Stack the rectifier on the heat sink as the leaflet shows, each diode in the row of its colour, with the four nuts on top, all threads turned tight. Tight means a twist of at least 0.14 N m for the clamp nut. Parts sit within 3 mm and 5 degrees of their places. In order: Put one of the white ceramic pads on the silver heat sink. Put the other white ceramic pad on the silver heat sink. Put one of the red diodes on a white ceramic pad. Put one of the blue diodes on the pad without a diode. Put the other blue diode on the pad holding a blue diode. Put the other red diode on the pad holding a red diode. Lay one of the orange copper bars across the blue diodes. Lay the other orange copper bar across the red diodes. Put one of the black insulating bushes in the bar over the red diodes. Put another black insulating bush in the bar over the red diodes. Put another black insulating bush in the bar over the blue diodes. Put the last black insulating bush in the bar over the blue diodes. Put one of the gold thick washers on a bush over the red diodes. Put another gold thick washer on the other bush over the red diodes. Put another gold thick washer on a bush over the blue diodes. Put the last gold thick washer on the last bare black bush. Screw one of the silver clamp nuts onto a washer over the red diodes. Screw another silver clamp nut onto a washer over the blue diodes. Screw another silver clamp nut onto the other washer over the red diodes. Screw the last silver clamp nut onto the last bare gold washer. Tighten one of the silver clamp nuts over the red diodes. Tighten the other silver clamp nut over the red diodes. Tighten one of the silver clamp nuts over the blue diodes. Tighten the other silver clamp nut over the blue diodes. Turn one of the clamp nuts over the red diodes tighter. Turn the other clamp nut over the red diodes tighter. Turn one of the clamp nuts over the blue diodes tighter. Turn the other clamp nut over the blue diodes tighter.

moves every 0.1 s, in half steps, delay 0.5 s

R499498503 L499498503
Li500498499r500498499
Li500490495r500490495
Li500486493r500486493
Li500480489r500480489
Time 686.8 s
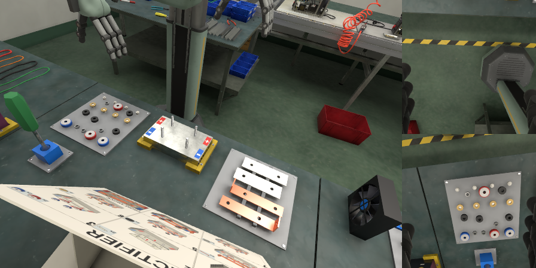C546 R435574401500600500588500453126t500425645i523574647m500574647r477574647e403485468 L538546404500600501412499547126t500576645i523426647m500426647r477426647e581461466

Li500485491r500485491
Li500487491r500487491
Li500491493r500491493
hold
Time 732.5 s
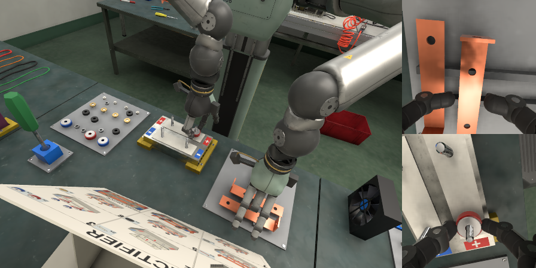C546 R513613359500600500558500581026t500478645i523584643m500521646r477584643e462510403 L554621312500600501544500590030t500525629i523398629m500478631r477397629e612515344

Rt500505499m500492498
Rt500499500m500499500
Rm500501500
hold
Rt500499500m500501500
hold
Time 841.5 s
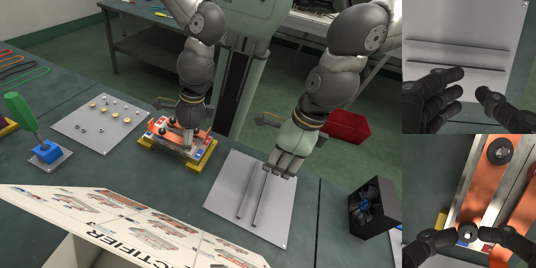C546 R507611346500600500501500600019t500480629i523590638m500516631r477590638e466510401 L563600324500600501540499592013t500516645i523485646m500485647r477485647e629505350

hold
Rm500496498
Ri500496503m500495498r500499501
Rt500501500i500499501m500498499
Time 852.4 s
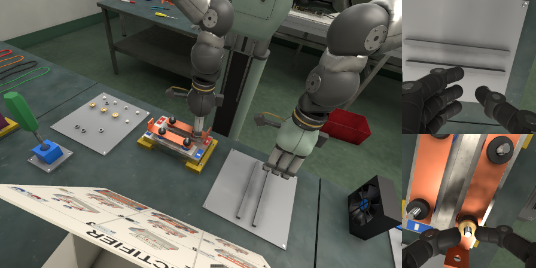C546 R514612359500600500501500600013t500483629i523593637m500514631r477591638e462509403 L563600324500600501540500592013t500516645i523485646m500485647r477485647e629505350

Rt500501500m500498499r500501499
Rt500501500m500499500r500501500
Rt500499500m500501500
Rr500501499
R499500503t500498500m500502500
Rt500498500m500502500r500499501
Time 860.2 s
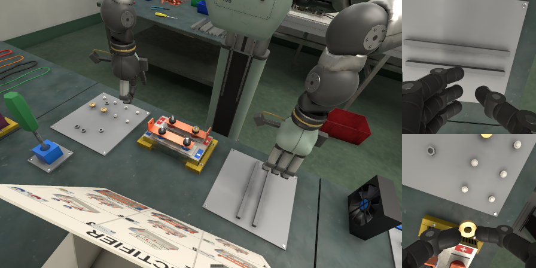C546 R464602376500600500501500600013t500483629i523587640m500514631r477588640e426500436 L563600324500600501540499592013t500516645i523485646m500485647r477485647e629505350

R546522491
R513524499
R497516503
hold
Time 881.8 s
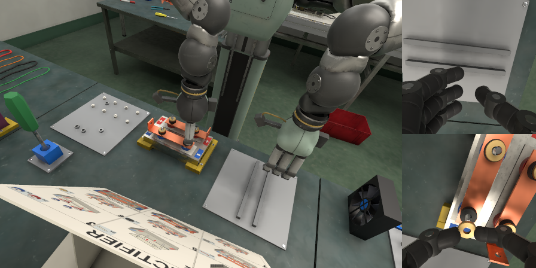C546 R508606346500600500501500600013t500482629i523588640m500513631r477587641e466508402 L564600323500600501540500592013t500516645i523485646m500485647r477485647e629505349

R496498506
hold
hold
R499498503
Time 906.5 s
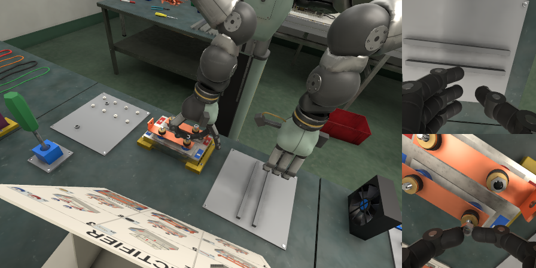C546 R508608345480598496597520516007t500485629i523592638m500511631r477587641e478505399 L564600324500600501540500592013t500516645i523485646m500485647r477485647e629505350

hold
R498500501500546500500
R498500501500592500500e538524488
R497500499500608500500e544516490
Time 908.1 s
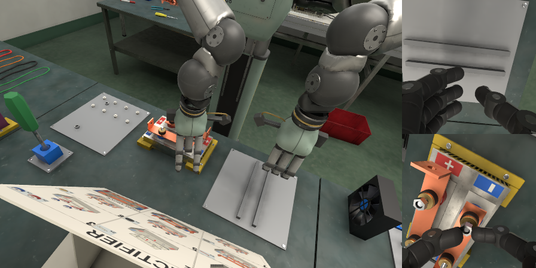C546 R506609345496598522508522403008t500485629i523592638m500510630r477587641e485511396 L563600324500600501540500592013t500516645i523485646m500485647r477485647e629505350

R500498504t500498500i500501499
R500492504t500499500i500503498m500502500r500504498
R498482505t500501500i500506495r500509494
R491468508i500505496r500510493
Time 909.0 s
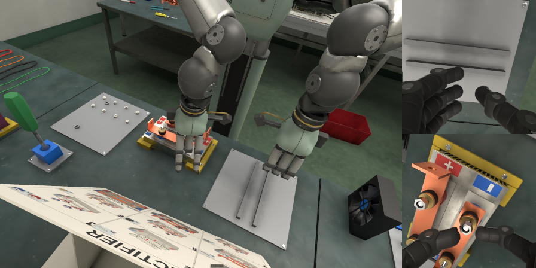C546 R506608345497598521508522403015t500482629i523592638m500515630r477591638e485510396 L563600323500600501540499592013t500516645i523485646m500485647r477485647e629505350

R418498561494464496500i500503497r500504496e417470551
R418498561496466495500e423472555
R416498562496464495500i500503498e426476560
R416500562494464496500e419494565
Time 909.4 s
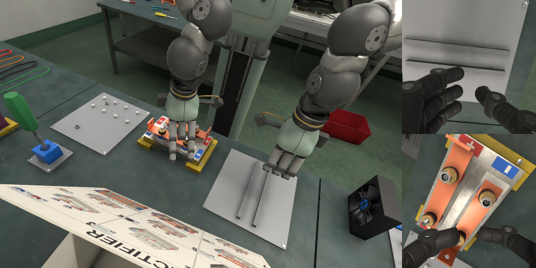C546 R500602349496598519515520403018t500481629i523596635m500517630r477599633e472501401 L564600324500600501540500592013t500516645i523485646m500485647r477485647e629505349

R414500563494464496500i500503497r500504496e414508574
R413500561493464494500e415520580
R415500560494466496500i500501499r500506494e426516582
R416500562494464496500e433518587
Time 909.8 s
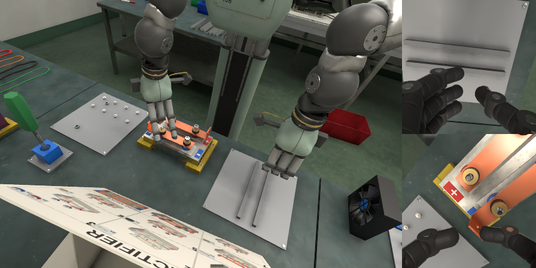C546 R480602364495599513546513412021t500480629i523599632m500519630r477598633e452494413 L563600324500600501540499592013t500516645i523485646m500485647r477485647e629505350

R415502560494462496500e437526592
R420508556494464496500r500504496e450528587
R432532549497474497500e458544570
R446554541499484498500e471554543
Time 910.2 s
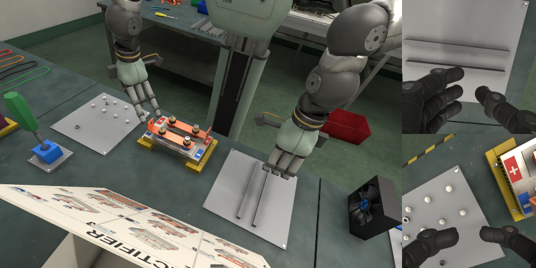C546 R463602375496600507566508425021t500480629i523602630m500519630r477598633e433495430 L563600324500600501540499592013t500516645i523485646m500485647r477485647e629505350

R462568527e479560522
R476572519
R488556512498500501500r500504496
R494534507
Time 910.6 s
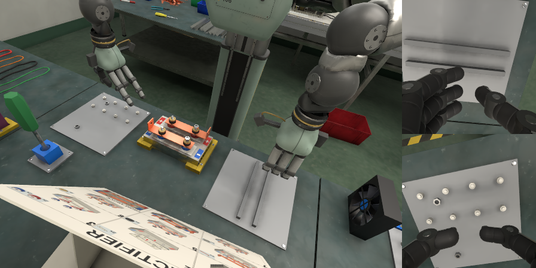C546 R442604390499600501586501449021t500480629i523603629m500519630r477599632e419499451 L563600324500600501540499592013t500516645i523485646m500485647r477485647e629505350

R498514505
Rr500504496
hold
hold
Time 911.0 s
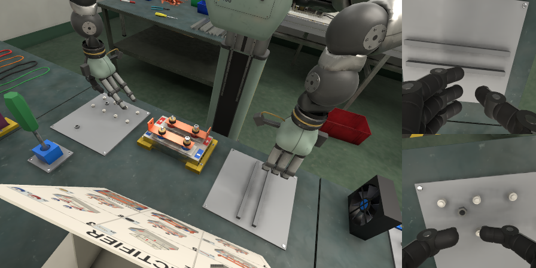C546 R433618396500600501589500455021t500480629i523603629m500519630r477598633e413512458 L563600324500600501540500592013t500516645i523485646m500485647r477485647e629505349

R500498500
R500502500r500504496
R501506502
R501506502
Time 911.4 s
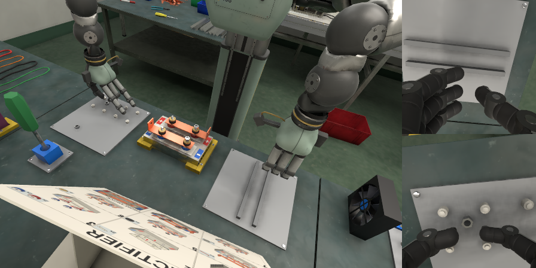C546 R432623397500600500590500455021t500480629i523603629m500519630r477598633e413514459 L563600324500600501540500592013t500516645i523485646m500485647r477485647e629505349

R501506502
R501508502r500504496
R501510502
R501508502
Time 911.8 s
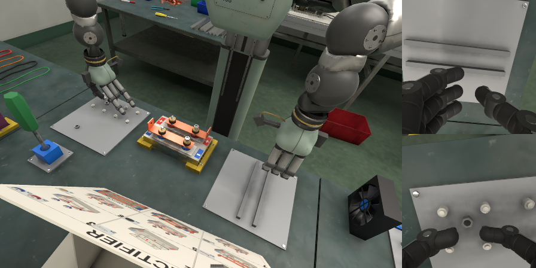C546 R432623397500600500589500455021t500480629i523603629m500519630r477598633e413514459 L563600324500600501540500592013t500516645i523485646m500485647r477485647e629505349

R501508502
R501508502r500504496e499518498
R501506502e498520501
Re501514497
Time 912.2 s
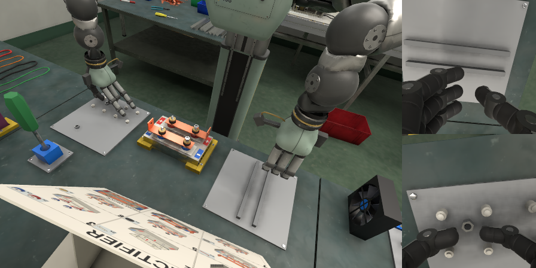C546 R432625397500600500589500455021t500480629i523603629m500519630r477598634e413515458 L563600324500600501540500592013t500516645i523485646m500485647r477485647e629505349

R501500502 Le493498499
Rr500505496
Rt500501500m500499500r500505495
Rt500505500m500495500r500505496
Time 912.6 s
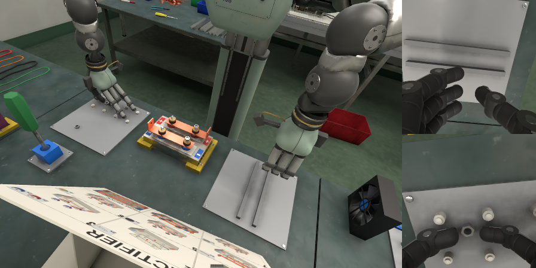C546 R432627397500600500589500455021t500480629i523603629m500519630r477597634e413517458 L563600324500600501540499592013t500516645i523485646m500485647r477485647e629505349

hold
Rm500495500
Rt500503500m500495500
Rt500503500m500495500
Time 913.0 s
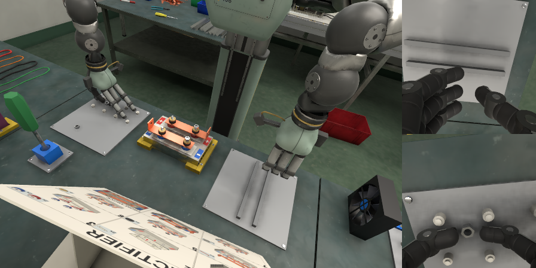C546 R432628397500600499589500455021t500480629i523603629m500519630r477598633e413518459 L563599324500600501540500592013t500516645i523485646m500485647r477485647e628504350

Rt500499500m500499500
Rt500500499i500496503m500498498r500499501
Ri500494505r500497503
Rt500503499i500494505m500496498r500496504
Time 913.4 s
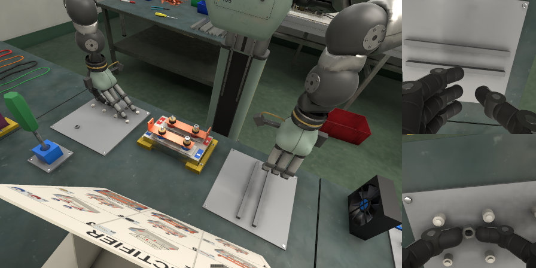C546 R432628397500600500589500455012t500484629i523603629m500514630r477601631e413519458 L563600324500600501540499592013t500516645i523485646m500485647r477485647e628504350

Rt500503499i500494504r500495504
Ri500494505
Ri500494505r500497503
R499500503i500494504m500497499
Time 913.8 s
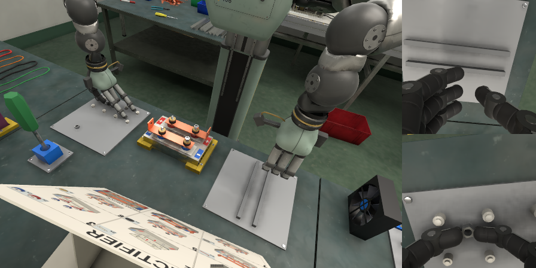C546 R432628397500600500589500455011t500484629i523602630m500512631r477601631e413518458 L563600324500600501540499592013t500516645i523485646m500485647r477485647e628504350

R499490503t500502499i500494504r500498502
R499476503501498502500
R504456500501484502500i500494504
R512438497500466500500i500497502
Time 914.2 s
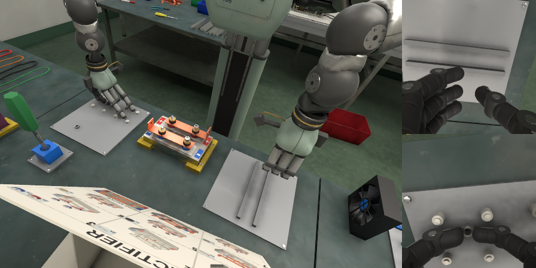C546 R432627397500600499590500455008t500485629i523596634m500511630r477597634e413518458 L563600324500600501540499592013t500516645i523485646m500485647r477485647e628504350

R519420494500450500500i500499500r500502498
R528414490501440502500i500501499
R544430481501436502500i500502499
R561452474502434499500e523464451
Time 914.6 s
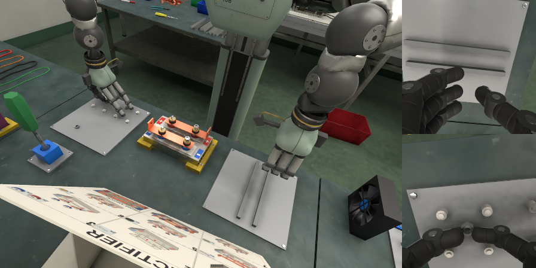C546 R432624397500600500590500457007t500486628i523591638m500511630r477594637e413517459 L563600324500600501540499592013t500516645i523485646m500485647r477485647e628504350

R576476465502436499500e530470433
R591490459500436500500i500499500
R596498459500438500500i500499501
R598498460500436500500
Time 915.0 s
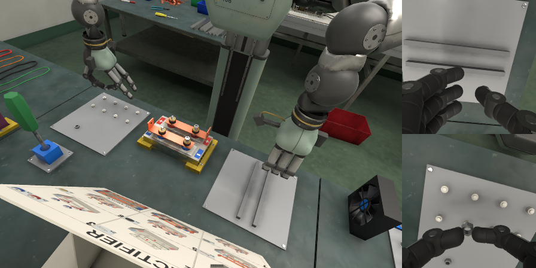C546 R435609395500600499599500489007t500486628i523589639m500511630r477591638e413510460 L563600324500600501540500592013t500516645i523485646m500485647r477485647e628504350

R597498458499436498500i500501500m500498500r500505496e554488418
R597500458499436498500
R596498459499436498500i500502499
R592500461499438498500t500502499i500502498m500497499
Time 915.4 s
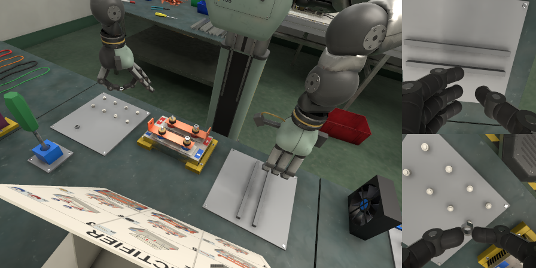C546 R451603388500600500592500538007t500486628i523590639m500511630r477590639e419503448 L563600324500600501540499592013t500516645i523485646m500485647r477485647e628504350

R585502464497440499500i500503498
R572506469498448501500i500503497e560494448
R545512483500470500500
R519518494499490498500
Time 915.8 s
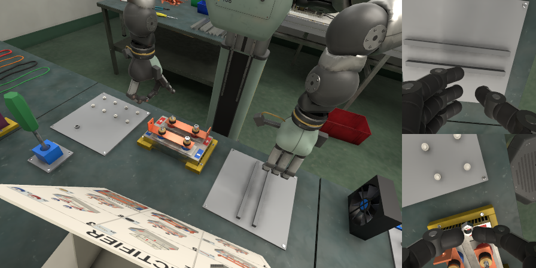C546 R476603377500600500558500581007t500486628i523591639m500511631r477591639e430501430 L563600324500600501540499592013t500516645i523485646m500485647r477485647e628504350

R503514501499498498500
hold
hold
hold
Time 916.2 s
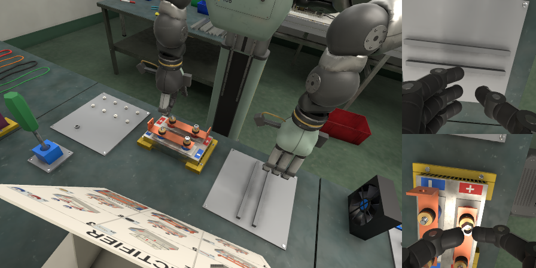C546 R493604369500600500520500598007t500486628i523592638m500511631r477591639e444500417 L563600324500600501540500592013t500516645i523485646m500485647r477485647e628504350

hold
R501502502
R501506502
R501508502
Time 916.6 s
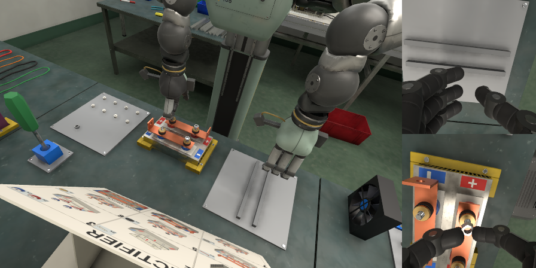C546 R494606368500600500518500598007t500486628i523591638m500511631r477591639e446501414 L563600324500600501540499592013t500516645i523485646m500485647r477485647e628504350

R501506502
R499506503
R499506503
R499504503
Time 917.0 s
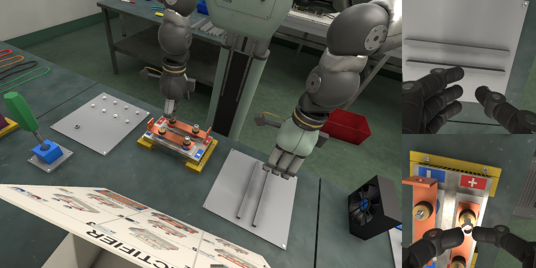C546 R494607368500600500518500598007t500486628i523591639m500511631r477591639e446501414 L563600324500600501540500592013t500516645i523485646m500485647r477485647e629504350

Rt500502500m500496498r500505496
hold
hold
R501502502500548500500
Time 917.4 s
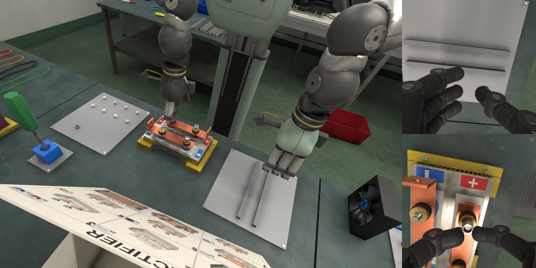C546 R495609368500600500518500598007t500486628i523591639m500511631r477591639e446502414 L563600324500600501540500592013t500516645i523485646m500485647r477485647e629504350

R500502500500598500500i500504497r500504497
R500502500500614500500m500495498r500503498e493526499
R500500500501614502500t500503499i500503498
R500500500501616502500e504512494
R501502502500608500500t500502499i500501499m500497498r500501499e503502497
R501502502499564498500t500501499m500499499r500499501
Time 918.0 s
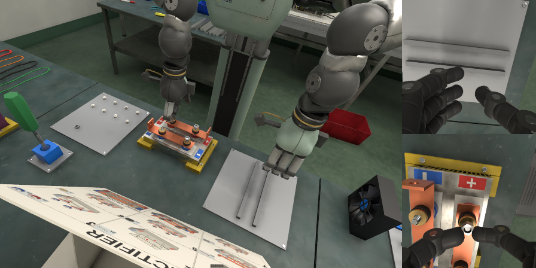C546 R495609368500600500532500595007t500486629i523591639m500511631r477591638e446504414 L563600324500600501540500592013t500516645i523485646m500485647r477485647e628504350

R501502502500524500500t500500499i500499501m500501500
R502500504500504500500t500499500i500498501
R502500504m500502500
Rt500498500i500499501m500502500
